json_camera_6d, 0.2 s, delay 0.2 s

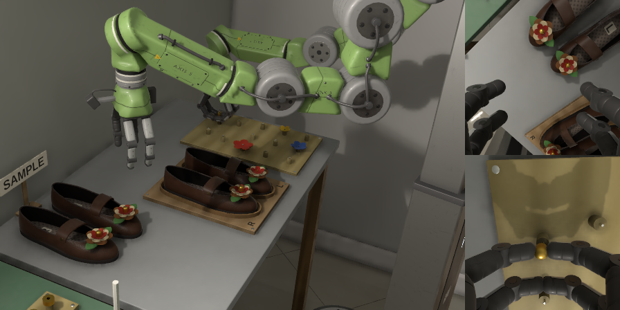R -47 -110 1901, -6 86 50, 91 26 -33, 8, tips 18 -13 130, 18 11 130, -18 6 128, -18 -6 128. L -206 -10 1276, -6 87 50, -41 -48 78, 77, tips 18 47 147, 18 -47 147, -18 -47 147, -18 47 147. Base. Camera 883, 6 -86 -50
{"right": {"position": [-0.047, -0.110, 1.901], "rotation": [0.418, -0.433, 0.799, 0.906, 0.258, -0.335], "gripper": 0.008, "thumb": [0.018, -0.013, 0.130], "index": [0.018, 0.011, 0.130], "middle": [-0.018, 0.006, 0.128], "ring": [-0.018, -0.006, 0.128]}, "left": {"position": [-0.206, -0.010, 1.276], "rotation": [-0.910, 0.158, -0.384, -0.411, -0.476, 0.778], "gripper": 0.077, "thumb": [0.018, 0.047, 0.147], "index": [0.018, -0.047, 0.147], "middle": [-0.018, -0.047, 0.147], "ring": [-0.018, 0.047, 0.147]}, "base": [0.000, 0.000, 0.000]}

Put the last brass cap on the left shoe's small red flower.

{"right": {"position": [-0.046, -0.120, 1.895], "rotation": [0.417, -0.434, 0.799, 0.907, 0.256, -0.334], "gripper": 0.000, "thumb": [0.018, -0.010, 0.129], "index": [0.018, 0.008, 0.129], "middle": [-0.018, 0.006, 0.129], "ring": [-0.018, -0.006, 0.129]}, "left": {"position": [-0.206, -0.010, 1.276], "rotation": [-0.910, 0.157, -0.384, -0.411, -0.476, 0.778], "gripper": 0.078, "thumb": [0.018, 0.047, 0.147], "index": [0.018, -0.047, 0.147], "middle": [-0.018, -0.047, 0.147], "ring": [-0.018, 0.046, 0.147]}, "base": [0.000, 0.000, 0.000]}
